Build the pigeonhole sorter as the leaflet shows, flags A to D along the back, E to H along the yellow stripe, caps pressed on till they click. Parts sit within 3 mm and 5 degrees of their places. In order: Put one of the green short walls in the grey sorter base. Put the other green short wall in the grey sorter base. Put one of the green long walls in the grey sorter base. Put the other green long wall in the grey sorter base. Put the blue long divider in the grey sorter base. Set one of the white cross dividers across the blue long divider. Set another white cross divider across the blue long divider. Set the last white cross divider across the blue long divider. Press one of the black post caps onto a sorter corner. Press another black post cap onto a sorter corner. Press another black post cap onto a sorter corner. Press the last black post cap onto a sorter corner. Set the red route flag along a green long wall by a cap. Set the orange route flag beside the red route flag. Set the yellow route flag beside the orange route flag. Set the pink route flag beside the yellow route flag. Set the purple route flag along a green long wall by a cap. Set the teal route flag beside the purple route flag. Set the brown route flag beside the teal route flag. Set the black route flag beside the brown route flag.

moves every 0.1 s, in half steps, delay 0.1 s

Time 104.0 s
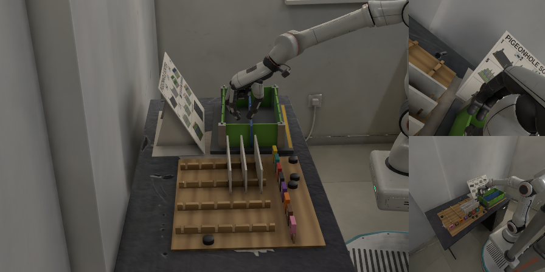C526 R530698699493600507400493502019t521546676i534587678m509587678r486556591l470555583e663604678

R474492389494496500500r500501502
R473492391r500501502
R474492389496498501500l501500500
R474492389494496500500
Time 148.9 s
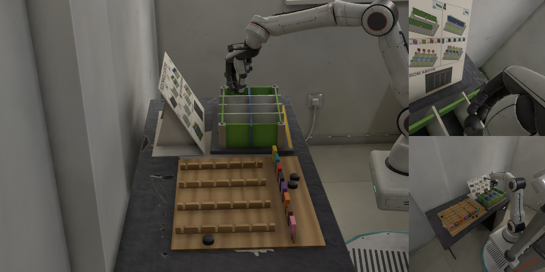C526 R527695765502600499453501588023t521544676i534587678m508589677r486560580l469559572e637613694

R466496604503484503500
R465496603502486506500
R470502590501488504500
R475510575503490503500
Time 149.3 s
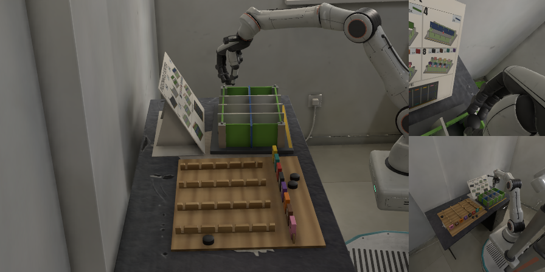C526 R518694790501600500442501582023t521544676i534587678m508589677r486560580l469559572e625626710

R483518550503494503500
R490522528503496503500
R496514511
hold
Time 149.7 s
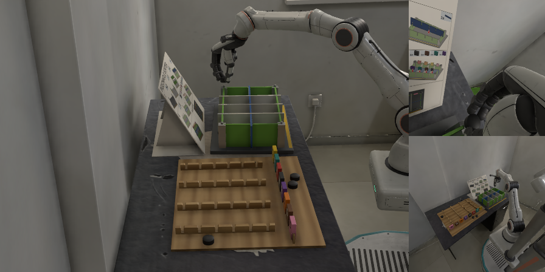C526 R515698800501600500438501578023t521544676i534587678m508589677r486560580l469559572e622632715

hold
hold
hold
R499498496
